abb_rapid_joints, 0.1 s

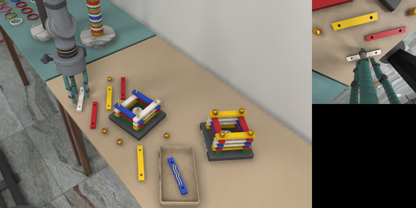R joints -38 31 68 110 -6 2 17, 503 140 27, 0 0 -100, -8 -100 0, 43. Torso joints 863. Camera 256 -592 760, 45 51 -73, 78 -63 4
MoveAbsJ [-38.3,30.7,68.2,110.1,-5.9,1.8,17.1], vmax, fine, tool0;
g_MoveTo 43.4;
Set_torso [862.7];

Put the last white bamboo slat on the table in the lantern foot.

MoveAbsJ [-40.0,33.1,70.1,108.3,-7.7,1.6,18.3], vmax, fine, tool0;
